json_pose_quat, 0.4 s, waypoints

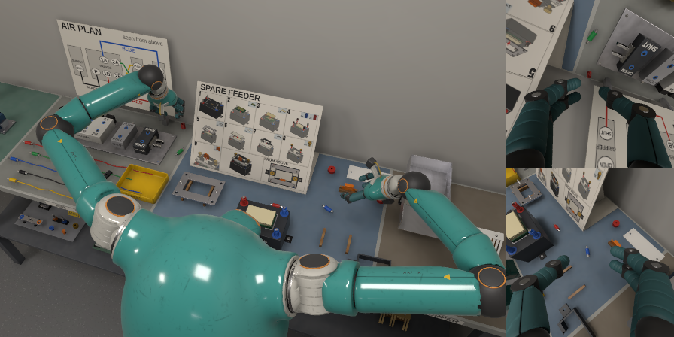R 409 -268 1043, 38 56 -74, 83 -56 0, 60, tips 0 -39 145, 12 38 146, -12 38 146. L 539 377 1037, 36 8 -93, -34 94 -4, 25, tips 0 22 145, 12 -21 146, -12 -21 146. Base. Camera -389 -274 2054, 59 23 -77, 33 -94 -3
{"right": {"position": [0.409, -0.268, 1.043], "rotation": [0.170, -0.825, -0.435, -0.318], "gripper": 0.060, "thumb": [0.000, -0.039, 0.145], "index": [0.012, 0.038, 0.146], "middle": [-0.012, 0.038, 0.146]}, "left": {"position": [0.539, 0.377, 1.037], "rotation": [0.186, -0.172, 0.967, 0.010], "gripper": 0.025, "thumb": [0.000, 0.022, 0.145], "index": [0.012, -0.021, 0.146], "middle": [-0.012, -0.021, 0.146]}, "base": [0.000, 0.000, 0.000]}

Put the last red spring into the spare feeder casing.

{"right": {"thumb": [0.000, -0.038, 0.145]}, "left": {"position": [0.579, 0.404, 0.984], "rotation": [0.206, -0.363, 0.908, 0.034], "gripper": 0.026, "thumb": [0.000, 0.023, 0.145]}}
